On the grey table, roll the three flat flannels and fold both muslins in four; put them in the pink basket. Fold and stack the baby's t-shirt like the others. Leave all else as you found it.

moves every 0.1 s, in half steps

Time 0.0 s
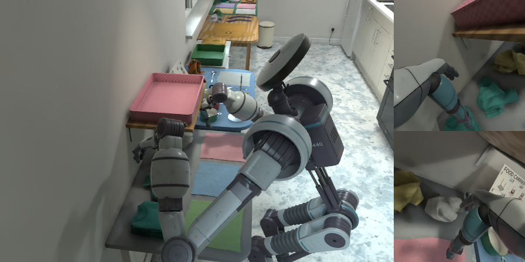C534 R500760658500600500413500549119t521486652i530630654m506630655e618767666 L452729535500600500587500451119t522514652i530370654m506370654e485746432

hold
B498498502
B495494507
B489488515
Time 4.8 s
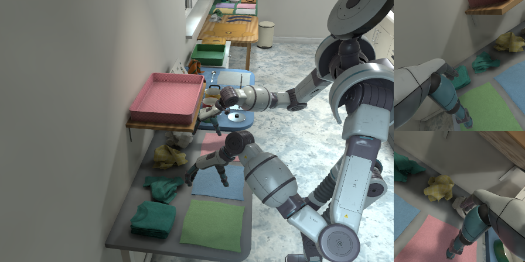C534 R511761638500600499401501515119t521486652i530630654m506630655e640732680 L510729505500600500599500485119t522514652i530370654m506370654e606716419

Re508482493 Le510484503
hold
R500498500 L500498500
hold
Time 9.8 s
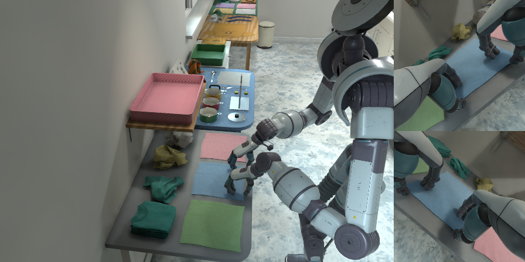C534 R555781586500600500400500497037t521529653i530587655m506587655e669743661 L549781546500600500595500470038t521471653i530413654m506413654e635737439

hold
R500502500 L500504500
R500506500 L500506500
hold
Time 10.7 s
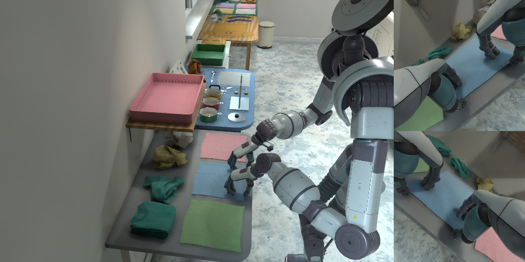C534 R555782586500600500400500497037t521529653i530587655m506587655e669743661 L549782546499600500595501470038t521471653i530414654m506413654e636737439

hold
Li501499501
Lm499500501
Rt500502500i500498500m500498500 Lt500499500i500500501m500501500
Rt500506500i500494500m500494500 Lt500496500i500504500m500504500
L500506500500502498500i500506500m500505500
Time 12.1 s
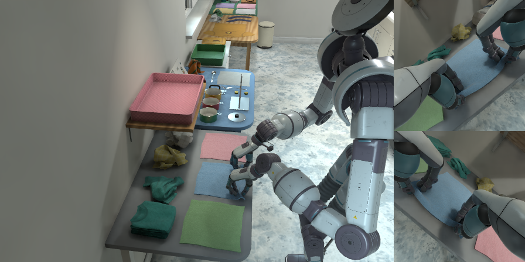C534 R555782586499600500400499497006t522543653i530570656m506570655e669743661 L549782546499600500595501469014t522461653i530427655m506427655e635737439

Rt500505500i500492499m500494500 Lt499496500i500506500m500505500
Rt500506500i500492499m500494500 Lt499496500i500506500m500505500
Rt500502499m500493499 Lt500496500i500507499m500505500
Rt501516495i499489496m500493497 Lt500495500i500508499m500505500
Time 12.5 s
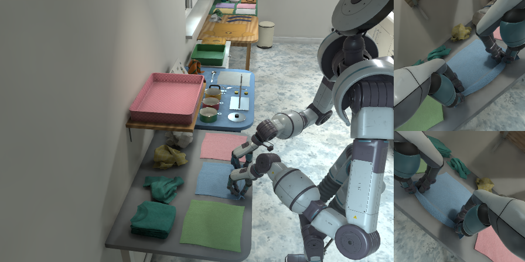C534 R555782586499600500400499497002t522543655i530564655m506565656e669743661 L549782546499600500595501469003t521457653i530433655m506432655e635737439

Rt502529489i499482492m501490494 Lt500495500m500506500
Rt504539484i499477489m501488493 Lt500494500i500501499m500506500
Lt500491498i500507498m500503499
Lt502478492i499515494m500507496
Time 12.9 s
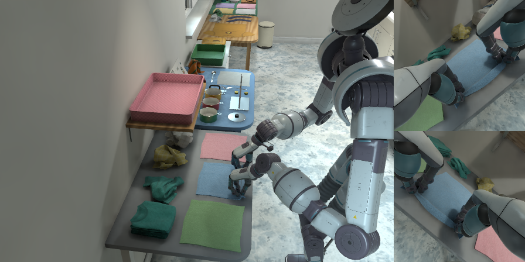C534 R555782586500600500400500497000t522544654i529564655m506563655e669743661 L549782546499600500595501469000t521457655i530436655m506437655e635737439

Ri499476489 Lt503467487i498522491m501510494
Lt504464485i498525489m501511494
hold
hold
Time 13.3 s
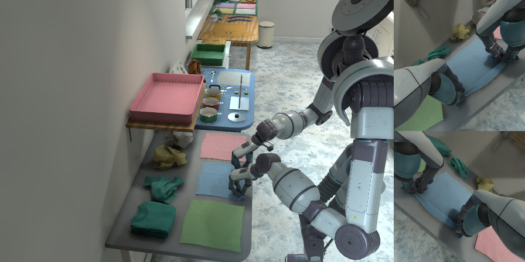C534 R555782586500600500400500497000t522544654i530564655m506563655e669743661 L549782546500600500595500469000t522456654i530438655m506440653e635737439

hold
R498494502500500494500 L498496498498500496500
R496482502499500490500 L496486498497500490500
R492476501499500488500 L494478500497500488500
R492474501499500488500 L494474500499500486500
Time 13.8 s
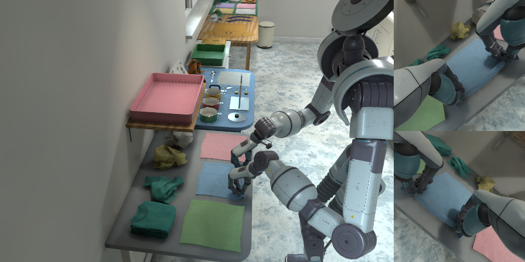C534 R555779586505600499400505497000t522544654i530564655m506563655e666743661 L548779546505600499595495469000t522456654i530438655m506440653e632737440

R490478503497500484500 L492478501499500482500
R486482503497500480500 L484482499497500480500
R482488503496500478500 L480488501496500478500
R480488505498500478500t503537485 L480488501496500478500
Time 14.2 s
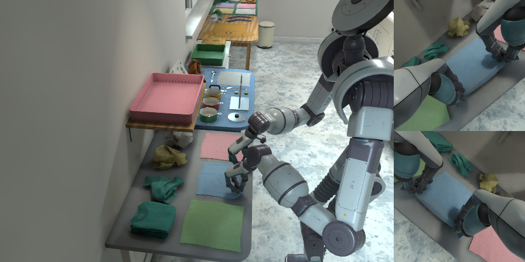C534 R553775586517599497401517496000t522544654i530564655m506563655e657744659 L547776546517598498594483469000t522456654i530438655m506440653e624738443

R480488505498500476500 L480486501496500478500
R482486503496500478500 L482488499497500480500
R488490503497500486500 L488492499497500486500
hold
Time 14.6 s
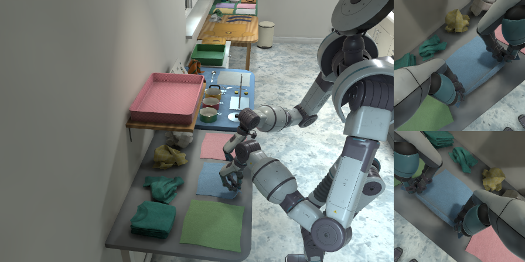C534 R550773587530595495405530496000t522544654i530564655m506563655e648744657 L544773546530595496591470470000t522456654i530438655m506441653e616738448

hold
hold
R490504503499500492500 L490502501499500492500
R480504505499500484500 L478502502499500484500
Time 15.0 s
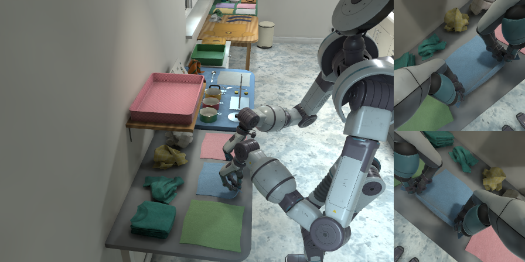C534 R550773587532595495405532496000t522544654i530564655m506563655e646744657 L544773546532595495590468470000t521456654i530438655m506441653e615738449

R472504506499500480500 L470502502497500480500
R472504506499500480500 L472504502497500480500
R474502506497500480500 L474502504497500480500
R476502504497500480500 L476502502497500482500
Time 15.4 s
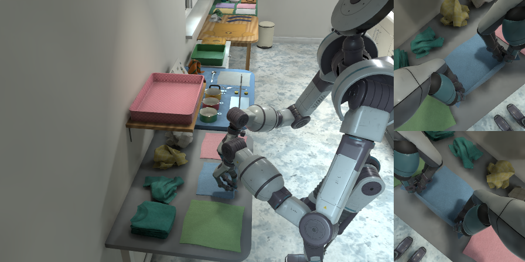C534 R545773588545589494411544495000t522544654i530564655m506563655e637744653 L538773547545589494584455470000t521456654i530438655m506441653e606738454

R476508504497500482500 L478508502497500482500
R478516504499500482500 L478516502497500482500
R480518505499500484500 L478520502497500484500
R480518505499500484500 L480518501497500484500
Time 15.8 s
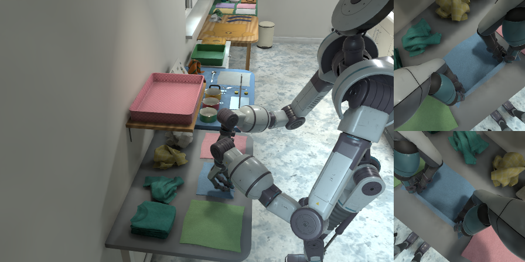C534 R541775588555583492417555494000t522544654i530564655m506563655e629743650 L535775547555583492578445471000t521456654i530438655m506441653e600738460

R482520505497500484500 L482520501497500484500
R482518503497500484500 L482518501499500486500
R488512503 L488512501499500490500
hold
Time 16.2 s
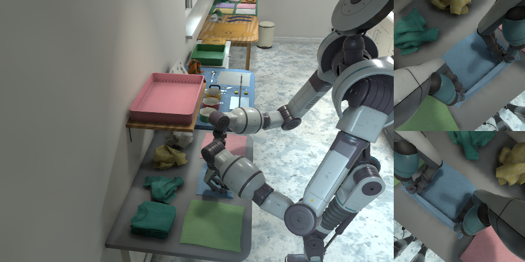C534 R538778589564577491423563493000t522544654i530564655m506563654e623742647 L532778548564577491572437472000t521456654i530438655m506441653e596737464

L500502498
hold
Rt503536485 Li498522490m501507496
Rt502527489i499485493m500496496 Lt503474490i499513494m500501498
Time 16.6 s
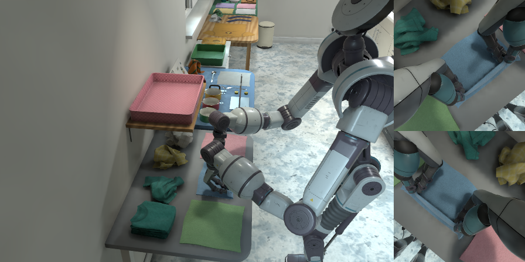C534 R538778589563577491423563493000t522544654i530564655m506563654e623742647 L532778548564577491572437472000t521456654i530438655m506441653e595737465

Rt500508496i500504500m500507499 Lt501493496i499496499m500489501
Rt499494499i500507498m500513500 Lt500506499i499485500m500482502
Rt499491499i499513499m500514500 Lt500510500i499487499m500484502
R500500500t499489500i499514499m500511501 Lt500511501i499486499m500490501
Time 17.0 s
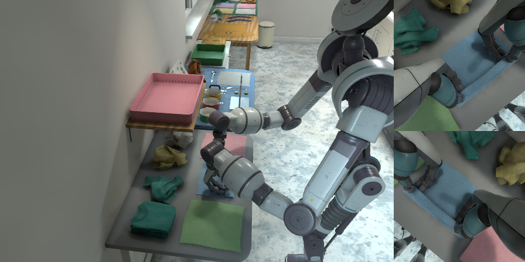C534 R538778589563577491423563493013t522541653i530572654m506576654e623742647 L532778547564577491572437472014t522459653i530425655m506424654e596737464

Rt500495500i500509500m500504500 Lt500505500i500495500
Rt500499500i500502500 Lt500501500m500497500
Rm500499500 Lt500499500i500502500
Lm500497501
Li500501500
Lm500496501
hold
Lm500496501
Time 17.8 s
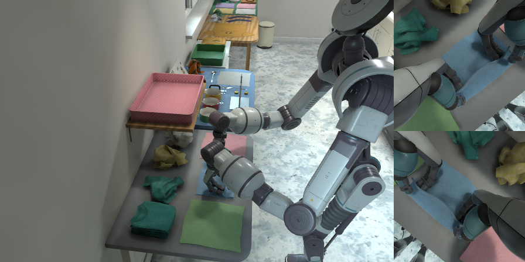C534 R538778589563577491423563493023t521536653i529580654m506579654e623742647 L532778547563577491572437472022t522463653i530421654m506421654e596737464

hold
R496496500500500502500 L496498500500500502500
R488486501503500510500 L490488503501500510500m500496502
R482476503503500516500 L482478503503500516500
R480474503503500520500 L480472503503500520500m500500501
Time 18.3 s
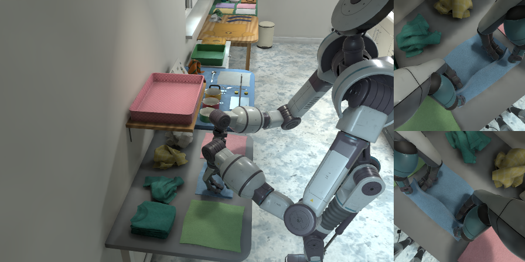C534 R536776589559581492419558494023t521536653i529580654m506579654e623742648 L529776548559581491576442472023t522463653i530421654m506418656e596737463

R484476503504500522500t500496500i500504500m500505500 L484474501504500522500t500503500i500497500m500499499
R498478500504500528500t500493500i500507500m500508500 L498478502504500528500t500507500i500493500m500496499
R510480497504500534500t500492500i500508500m500508500 L508480499504500534500t500508500i500492500m500494499
R518482495504500536500 L516480499504500536500t500506500i500494500
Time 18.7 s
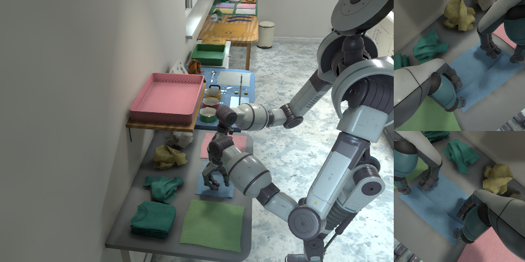C534 R534772589542590494409542495036t521530653i529586654m506587654e629742652 L527772548542590494586458471034t521469653i530415654m506414655e600737458

R516482495504500536500 L518480499504500536500e543500457
R514482495504500536500 L516484499504500536500m500499500
R514486497504500530500e548500525 L512486499504500530500
L508492501503500518500
